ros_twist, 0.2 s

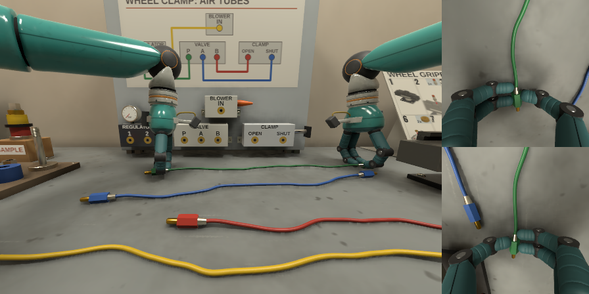R 592 -347 3, -12 -9 -99, 99 6 -12, 8, tips 0 -14 131, 12 10 131, -12 11 131. L 554 132 2, -13 5 -99, -96 -27 12, 9, tips 0 16 130, 12 -10 131, -12 -11 132. Base. Head 0 12. Camera 192 0 137, 98 0 -21, 0 -100 0

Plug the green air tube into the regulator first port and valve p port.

right_twist: {linear: {x: 0.000, y: 0.000, z: 0.000}, angular: {x: 0.00, y: 0.00, z: 0.00}}
right_gripper: {position: 0.000}
right_thumb: {thumb_x: 0.000, thumb_y: 0.009, thumb_z: -0.012}
right_index: {index_x: 0.000, index_y: -0.001, index_z: -0.008}
right_middle: {middle_x: 0.000, middle_y: -0.001, middle_z: -0.007}
left_twist: {linear: {x: 0.000, y: 0.000, z: 0.000}, angular: {x: 0.00, y: 0.00, z: 0.00}}
left_gripper: {position: 0.009}
left_thumb: {thumb_x: 0.000, thumb_y: 0.000, thumb_z: 0.000}
left_index: {index_x: 0.000, index_y: 0.011, index_z: 0.003}
left_middle: {middle_x: 0.000, middle_y: 0.000, middle_z: 0.000}
cmd_vel: {linear: {x: 0.000, y: 0.000}, angular: {z: 0.00}}
head: {pan: 0.00, tilt: 0.00}
